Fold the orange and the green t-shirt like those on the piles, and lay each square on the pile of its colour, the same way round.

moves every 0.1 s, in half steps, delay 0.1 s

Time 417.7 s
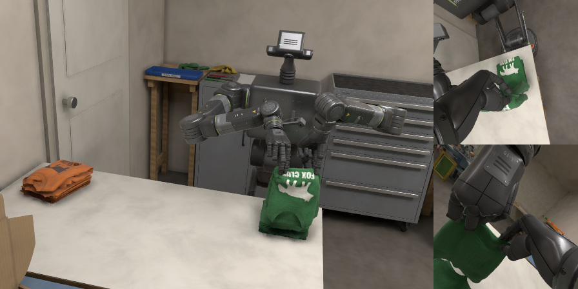C522 R563643571501590457508457410002t513533624i525548625m508552628r490543556l478542551e490636639 L590642572501591458524459412000t517457624i524442625m501448624r490457556l478458551e656605606

R498508499 L500508498
R497516497498500500500 L499518496496500501500
R497522497496500499500 L497524497494500499500
R497526503494500499500 L498526500494500499500
R496528509494500499500 L497526507
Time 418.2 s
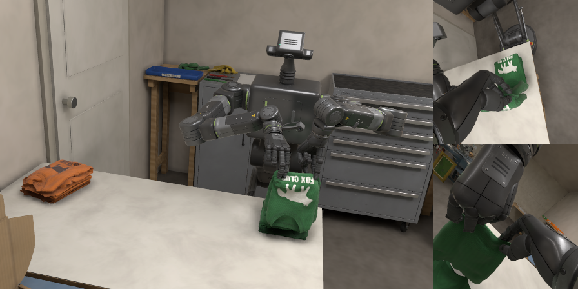C522 R563647570501589455508455411002t513533624i525548625m508552628r490543556l478542551e490639640 L590647570501589455524456414000t517457624i524442625m501448624r490457556l478458551e656607606

R495526515 L499526515496500501500e511506502
R497524521496500499500 L499524523494500499500
R500520525 L500520527
R500520527496500501500 L499520529496500501500
R499518529496500501500e488510511 L498518527496500501500
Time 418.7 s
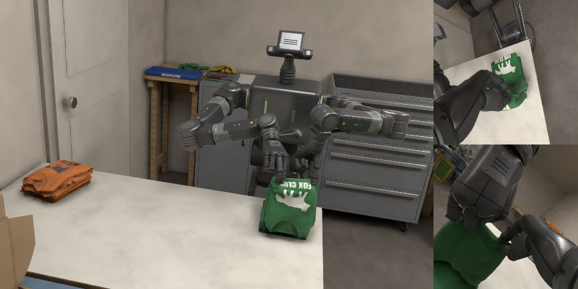C522 R562653574501587452508452413002t513533624i525548625m508552628r490543556l478542551e487645643 L590654575501587452524453415000t517457624i524442625m501448624r490457556l478458551e660609606

R499518531496500501500 L501516529
R499516529496500501500 L501516529498500499500
R499518529 L501518529496500499500
R500520527496500499500 L501518529496500501500
R500520527496500499500 L500520527496500501500
